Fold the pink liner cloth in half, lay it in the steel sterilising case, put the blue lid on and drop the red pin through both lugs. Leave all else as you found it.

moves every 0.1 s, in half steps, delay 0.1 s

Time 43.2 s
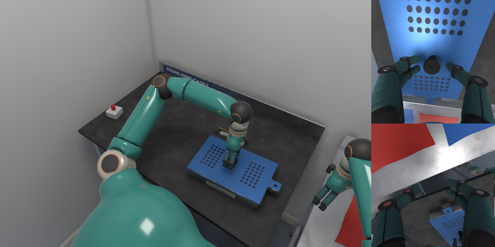C545 R612688352499600500415500447052t500465646i512534646m488534647e599656283 L544696401499600495553504584051t500535645i512466647m488466647e480641441

L417476557e410494539
L410492561e402506540
L408500562e399510535
L408500562
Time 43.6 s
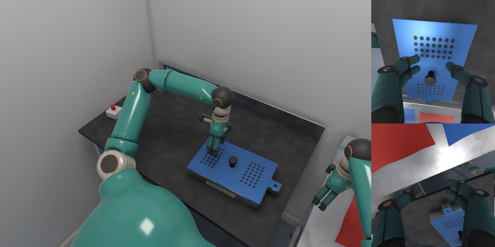C545 R612688352499600500415500447052t500465646i512534646m488534647e599656283 L527690412500600496553504585051t500535645i512466647m488466647e462639448

L407500565
L407500565
L409500564501500502500
L410500561503500501500
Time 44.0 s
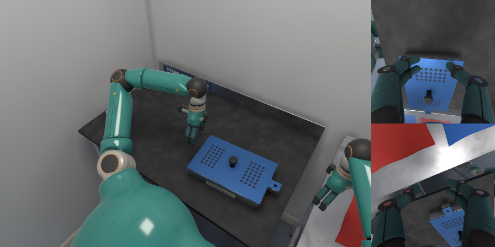C545 R612688352499600500415500447052t500465646i512534646m488534647e599656283 L507690426500600495553504584051t500535645i512466647m488466647e439643454

L408500562
L409500564
L409500564
L409500564503502501500
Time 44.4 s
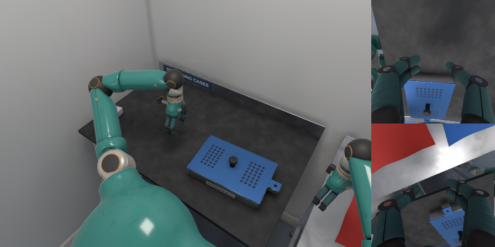C545 R612688352499600500415500447052t500465646i512534646m488534647e599656283 L488690439500600496553503585051t500535645i512466647m488466647e417650452

L410500561
L409500564
L409500564
L407500565503500501500e440530465
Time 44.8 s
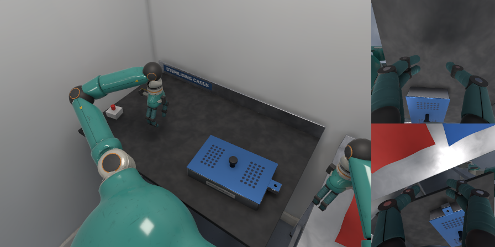C545 R612688352499600500415500447052t500465646i512534646m488534647e599656283 L468690452500600497554503584051t500535645i512466647m488466647e398656445

L408500562
L409500564
L409502564
L409500564503500501500e466496463
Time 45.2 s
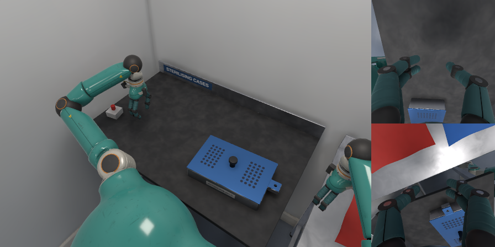C545 R612688352499600500415500447052t500465646i512534646m488534647e599656283 L448690466500600497554502584051t500535645i512466647m488466647e387662438

L409500564e473480464
L406500563e478476466
L406500563503500501500e486474471
L411502563e494472479
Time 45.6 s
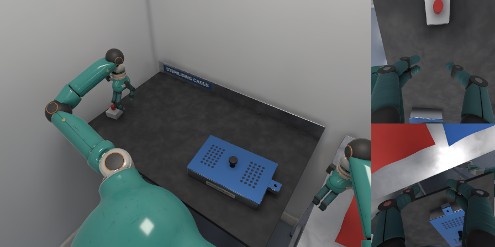C545 R612688352499600501415500447052t500465646i512534646m488534647e599656283 L428691479500600498554502584051t500535645i512466647m488466647e380659431

L414510561504502503500
L422524555
L450542534
L482552513
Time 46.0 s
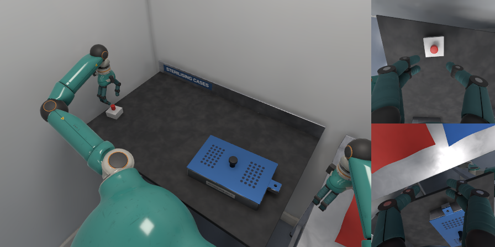C545 R612688352499600500415500447052t500465646i512534646m488534647e599656283 L410693492500600499555501584051t500535645i512466647m488466647e380656428

L498536501
hold
hold
hold
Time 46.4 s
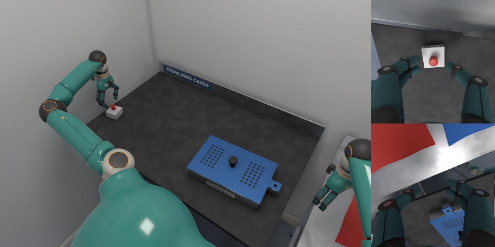C545 R612688352499600500415500447052t500465646i512534646m488534647e599656283 L407700494500600499555501584052t500535645i512466647m488466647e379656427

L504502500t500496500i500504500m500504500
L508508498502500499500t500488500i500512500m500512500
L507520496t500488500i500512500m500512500
L504530498t500488500i500512500m500512500
